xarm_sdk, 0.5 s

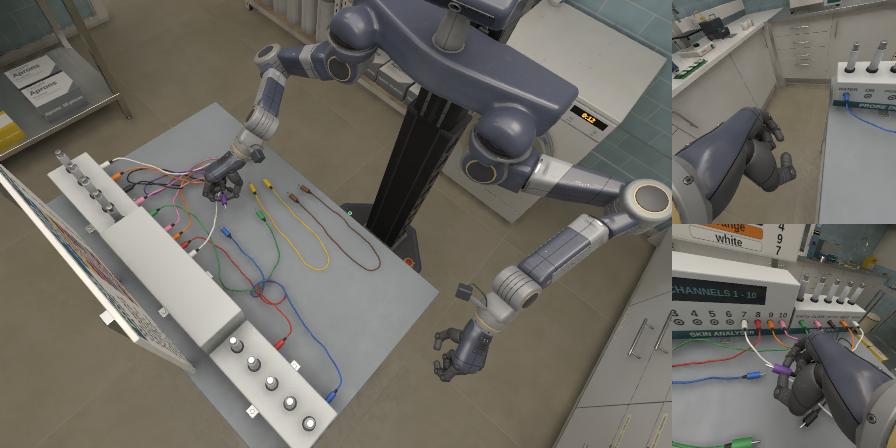R 499 -249 81, 31 30 -90, 84 -53 11, 2, tips 18 34 105, 18 58 108, 7 45 62, -10 43 56, -22 42 51. L 438 402 130, 24 -34 -91, -82 -58 0, 10, tips 17 -29 106, 18 -64 108, 7 -44 74, -10 -40 66, -21 -39 60. Base. Camera 745 274 982, -40 -26 -88, -68 73 10
right.set_servo_cartesian([498.5, -249.4, 81.3, 173.1, -24.7, 60.7])
right.set_gripper_position(16)
right.move_thumb(17.5, 34.5, 105.4)
right.move_index(18.4, 57.6, 107.5)
right.move_middle(6.8, 44.9, 62.2)
right.move_ring(-10.0, 43.3, 55.7)
right.move_little(-21.9, 41.8, 50.8)
left.set_servo_cartesian([437.7, 401.8, 129.7, 180.0, -24.9, -54.8])
left.set_gripper_position(86)
left.move_thumb(17.4, -29.5, 105.9)
left.move_index(17.6, -64.5, 107.6)
left.move_middle(6.5, -43.8, 73.9)
left.move_ring(-9.7, -40.2, 66.1)
left.move_little(-21.4, -38.7, 59.8)
base.move(0.0, 0.0, 0.0)

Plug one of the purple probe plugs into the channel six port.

right.set_servo_cartesian([538.5, -217.0, 74.8, 171.4, -24.4, 40.3])
right.set_gripper_position(0)
right.move_thumb(18.5, 44.6, 100.3)
right.move_index(20.4, 45.3, 101.1)
right.move_middle(6.8, 45.0, 62.1)
right.move_ring(-10.3, 42.8, 55.3)
right.move_little(-21.3, 41.3, 51.1)
left.set_servo_cartesian([437.7, 402.0, 129.5, 180.0, -24.9, -54.8])
left.move_thumb(16.7, -29.0, 106.4)
left.move_index(17.1, -65.1, 107.4)
left.move_middle(6.5, -43.9, 74.1)
left.move_ring(-9.8, -40.0, 65.6)
left.move_little(-21.6, -38.7, 59.6)
